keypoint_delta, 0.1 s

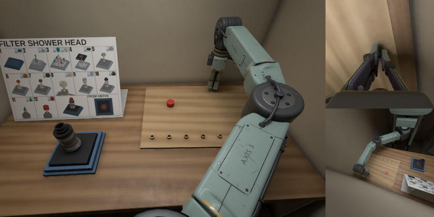R 234 420 605, 0 100 0, 27 0 96, 5. Base. Head -3 43. Camera 464, 0 69 73, 100 0 0

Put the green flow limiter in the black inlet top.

R499489499500499506498499496
